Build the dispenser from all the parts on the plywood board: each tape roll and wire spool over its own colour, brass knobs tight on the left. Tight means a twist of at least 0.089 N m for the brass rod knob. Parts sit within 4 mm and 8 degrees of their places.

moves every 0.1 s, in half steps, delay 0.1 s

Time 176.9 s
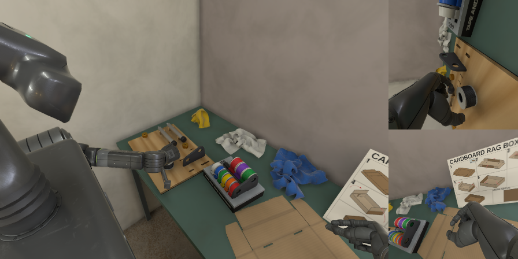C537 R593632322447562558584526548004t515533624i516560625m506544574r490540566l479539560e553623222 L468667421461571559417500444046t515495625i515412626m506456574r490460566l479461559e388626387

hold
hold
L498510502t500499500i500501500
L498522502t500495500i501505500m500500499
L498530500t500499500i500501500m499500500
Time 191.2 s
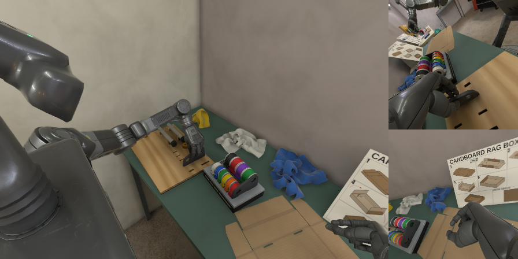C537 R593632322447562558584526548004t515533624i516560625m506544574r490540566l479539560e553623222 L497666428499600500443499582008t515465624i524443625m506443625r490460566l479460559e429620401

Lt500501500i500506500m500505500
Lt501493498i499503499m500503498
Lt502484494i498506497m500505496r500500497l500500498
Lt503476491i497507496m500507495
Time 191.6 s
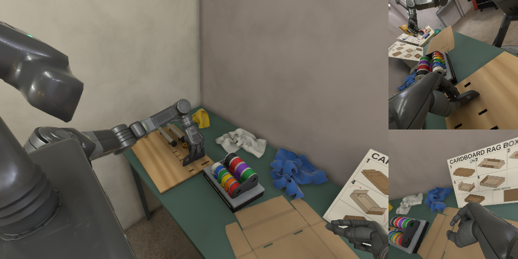C537 R593632322447562558584526548004t515533624i516560625m506544574r490540566l479539560e553623222 L497665428499600500443499582005t515466624i524446626m506446625r490460566l479460559e429620401

L498488500t502479492i498509496r500500497l500500497
L498466498i498510496m499510496r500500497
L516448490500502500500i498511496l501499498
L546440476500504500500r500500497l501499498
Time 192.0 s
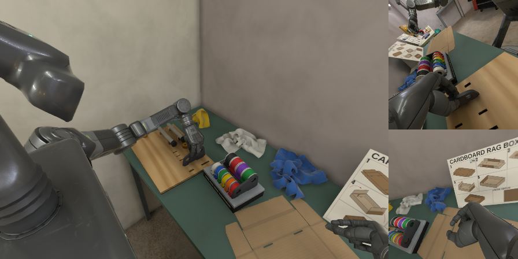C537 R593632322447562558584526548004t515533624i516560625m506544574r490540566l479539560e553623222 L497662428499600500443499582003t515463624i524445625m507445625r490460562l479460556e429619401

L580442460500506498500
L600448448500508498500m499510495r500499497l500500498
L602456446500508500500
L586466454500508500500r500499498l500500498
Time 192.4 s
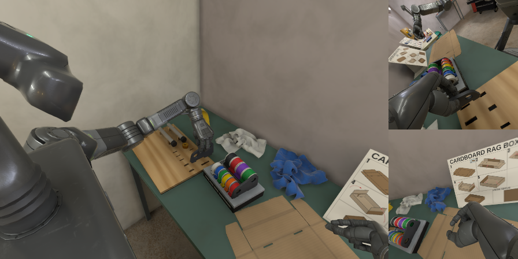C537 R593632322447562558584526548004t515533624i516560625m506544574r490540566l479539560e553623222 L513652420500600500447500585003t515463624i524446626m506445626r490460559l479459553e444616400

L564478464
L546490472500504498500r500499498l500499498
L532500480
L518510488
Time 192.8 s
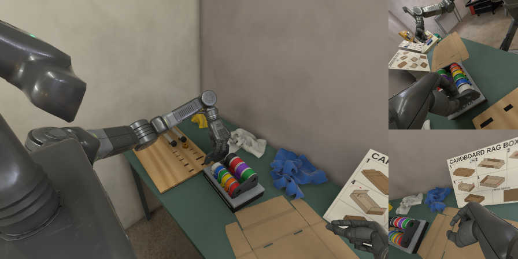C537 R593632322447562558584526548004t515533624i516560625m506544574r490540566l479539560e553623222 L525649414499600500450500586003t515463624i524446626m506445626r490459557l478459551e453614398

L510514492r499498499
L504512494
L502506496
hold
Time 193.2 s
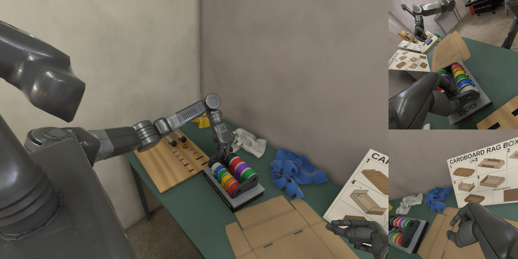C537 R593632322447562558584526548004t515533624i516560625m506544574r490540566l479539560e553623222 L528652412500600500450500586003t515463624i524446626m506445626r490457556l478458551e454614397

L498498498
hold
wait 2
L498500498500500496500
L498502496498500492500
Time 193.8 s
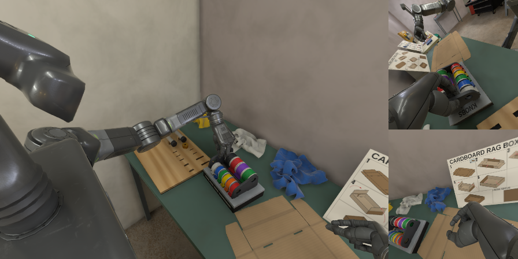C537 R593632322447562558584526548004t515533624i516560625m506544574r490540566l479539560e553623222 L528652412500600500450500586003t515463624i524446626m506445626r490457556l478458551e454615397

L498506494498500490500
L498506496496500490500
L498508498
L498510498
